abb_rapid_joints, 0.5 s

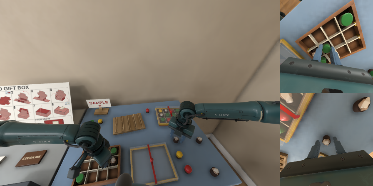R joints 89 60 -111 118 -100 71 -76, 380 -252 32, -1 0 -100, -70 -71 0, 44. L joints 84 41 -106 128 -106 77 46, 315 126 39, 0 0 -100, 69 72 0, 26. Torso joints 354. Base. Camera 117 -12 522, 83 -11 -55, -13 -99 0
T_ROB_R: MoveAbsJ [89.4,59.8,-111.1,117.8,-100.4,71.2,-75.5], vmax, fine, tool0;
T_ROB_R: g_MoveTo 43.6;
T_ROB_L: MoveAbsJ [83.7,41.1,-105.7,128.3,-106.3,77.5,45.7], vmax, fine, tool0;
T_ROB_L: g_MoveTo 25.7;
Set_torso [354.4];
Set_base [0.0,0.0,0.0];

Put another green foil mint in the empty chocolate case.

T_ROB_R: MoveAbsJ [89.4,59.8,-111.1,117.9,-100.5,71.1,-75.9], vmax, fine, tool0;
T_ROB_R: g_MoveTo 21.6;
T_ROB_L: MoveAbsJ [83.6,41.0,-105.8,128.3,-106.5,77.4,45.8], vmax, fine, tool0;
T_ROB_L: g_MoveTo 36.7;
Set_base [-0.2,0.0,0.0];
